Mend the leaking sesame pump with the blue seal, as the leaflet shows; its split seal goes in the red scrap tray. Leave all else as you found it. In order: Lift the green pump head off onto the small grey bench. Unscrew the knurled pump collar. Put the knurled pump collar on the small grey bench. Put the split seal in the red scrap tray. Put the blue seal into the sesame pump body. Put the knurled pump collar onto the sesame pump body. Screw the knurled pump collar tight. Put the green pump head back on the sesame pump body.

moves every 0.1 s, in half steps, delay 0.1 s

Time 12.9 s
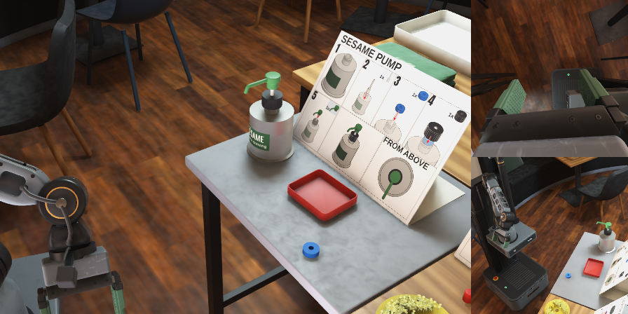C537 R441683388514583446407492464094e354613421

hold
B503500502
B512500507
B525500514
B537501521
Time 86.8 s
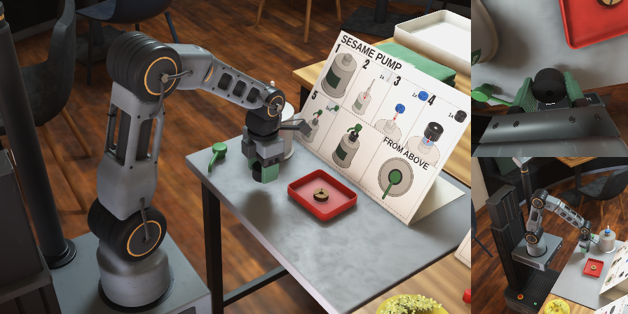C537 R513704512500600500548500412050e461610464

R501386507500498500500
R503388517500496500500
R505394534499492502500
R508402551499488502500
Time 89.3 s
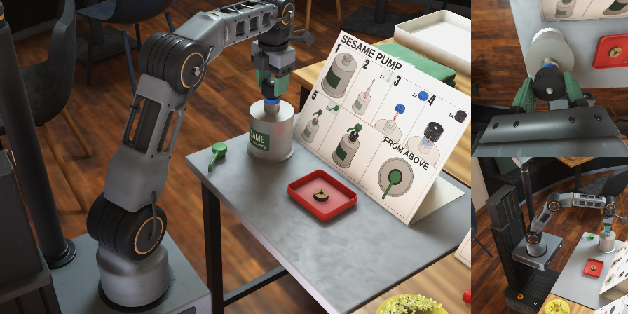C537 R520674553500600500566500425049e471619484

R500524500
R500522500498498499500
R500518500
R500510500500500500500
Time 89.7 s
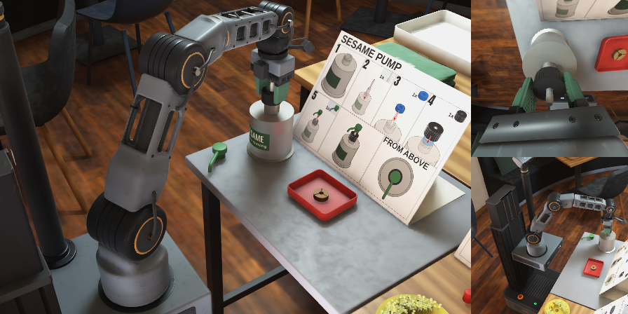C537 R520680553500600500566500425049e471619484

hold
hold
R500508500500528500500
R500508500502558501500
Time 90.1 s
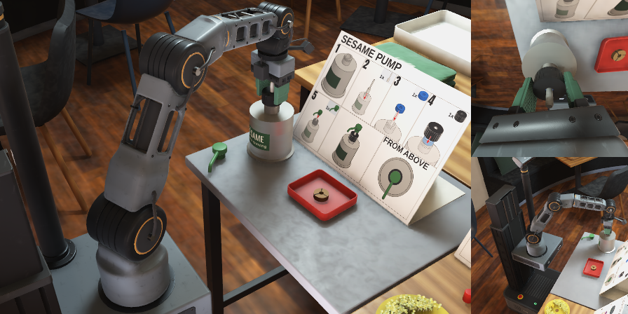C537 R520680553500600500565499424049e471619484

R500510500502586501500
R500508500502604501500
R500508500502614501500
R500508500502614501500
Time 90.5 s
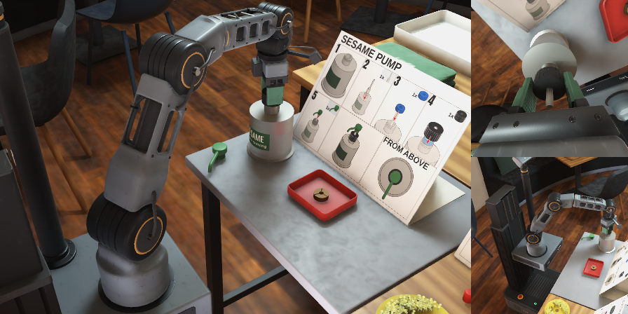C537 R520680553501600499507499400049e471619484

R501508498502616501500
R501508498502616501500
R501508498504616502500
R501508498502616501500
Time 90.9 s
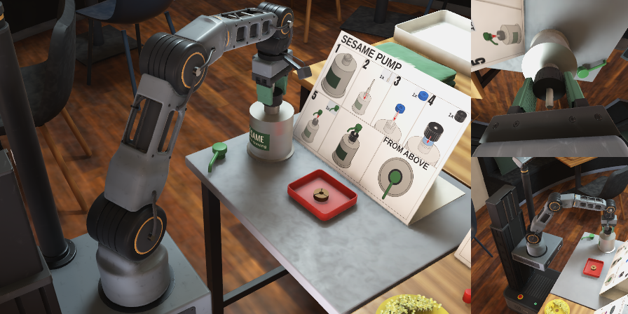C537 R520680553500600499432500427049e471619485

R501508498502616501500
R499508497500616500500
R499508497500614500500
R499508497500614500500
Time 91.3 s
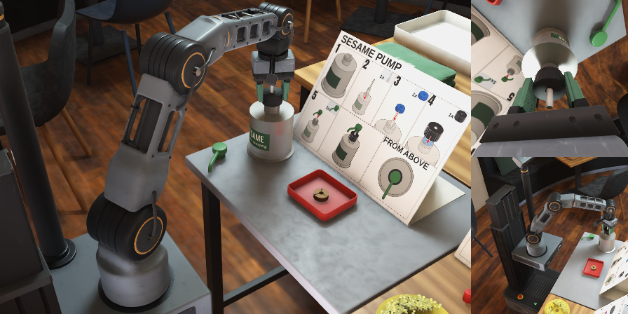C537 R520680553500600500400500501049e471619484

R499508497502616501500
R499508497502616501500
R499508497502616501500
R498508499501616503500
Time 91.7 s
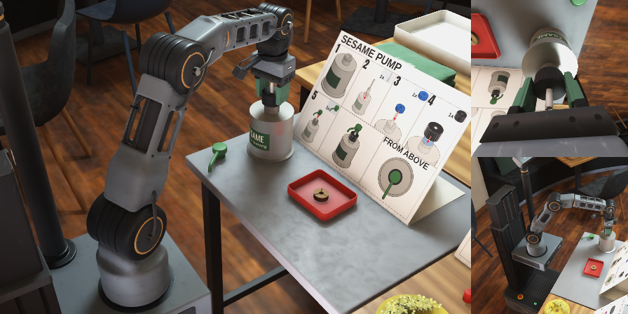C537 R520680553501600500432501573049e471619484

R498508499501616503500
R498508499501614503500
R498508499504614502500
R498508499504616502500
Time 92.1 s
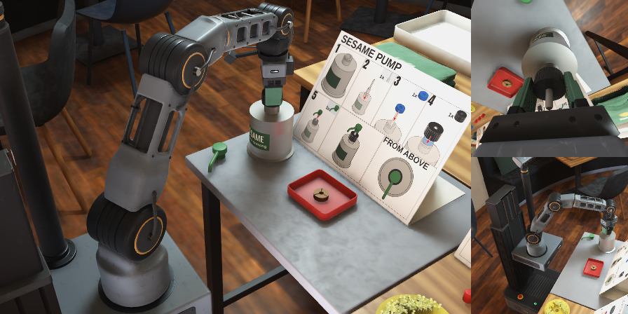C537 R520680553501600499507501600049e471619485

R498508499504616502500
R498508499502616501500
R498508499502616501500
R498508499502616501500
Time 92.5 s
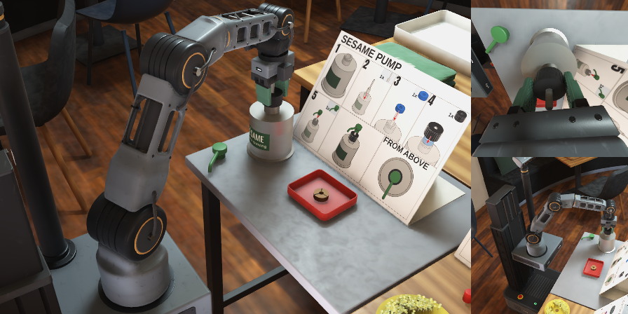C537 R520681553500600499578500562049e471619484

R498508499503614499500
R498508499503612499500
R498508499500598500500
R498508499500576500500
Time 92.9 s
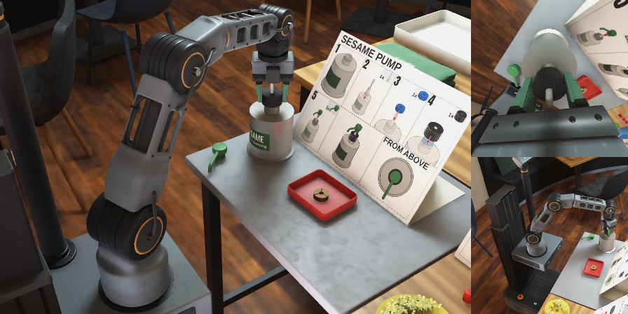C537 R520681553500600500599500487049e471619484

R500508500500544500500
hold
hold
hold
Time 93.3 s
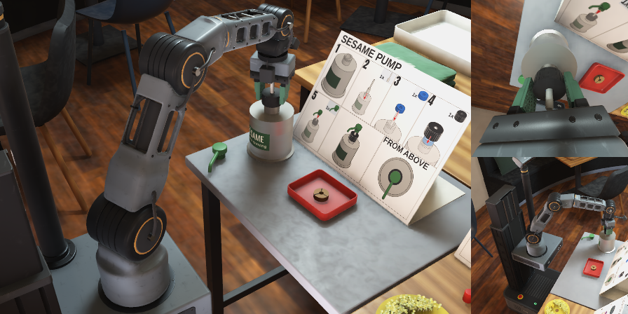C537 R520681553501600500592499462049e471619484

R500508500500502500510
R500508500500502500509
hold
R500504500
hold
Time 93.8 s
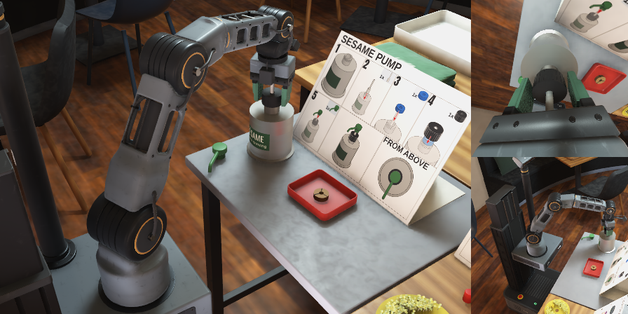C537 R520682553500600500592500461058e471619484

hold
R500500500500484500500
R500500500500458500500
R500500500498430499500
